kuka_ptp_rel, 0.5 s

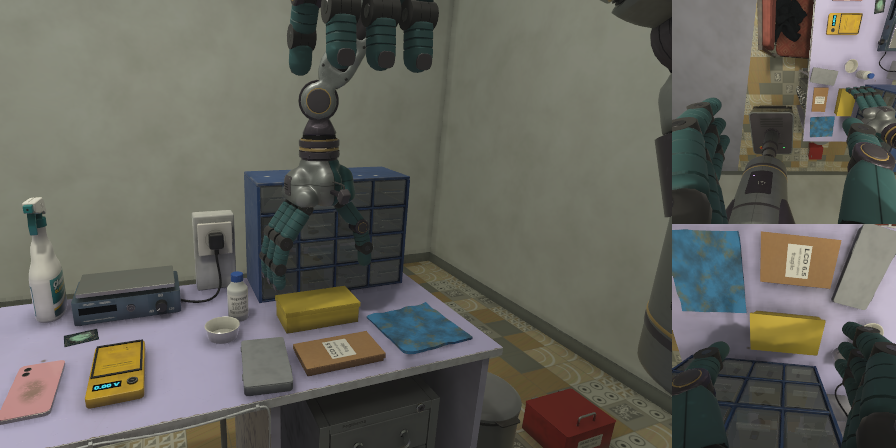R joints 22 47 -14 95 -14 30 -25, 607 -534 889, -3 1 -100, 99 10 -2, 194, tips 0 -112 232, 37 110 234, 0 110 234, -37 110 234. L joints -38 51 -15 64 -6 75 120, 738 -149 1300, 0 0 -100, 0 -100 0, 202, tips 0 120 232, 37 -117 234, 0 -117 234, -37 -117 234. Torso joints 241. Camera 925 338 1257, -36 -89 -29, -93 37 3

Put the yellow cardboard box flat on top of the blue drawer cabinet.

R: PTP_REL {A1 1.36, A2 5.11, A3 -0.18, A4 -2.64, A5 1.84, A6 -2.69, A7 2.92}
L: PTP_REL {A1 0.00, A2 -0.06, A3 -0.01, A4 0.08, A5 0.00, A6 -0.04, A7 0.00}
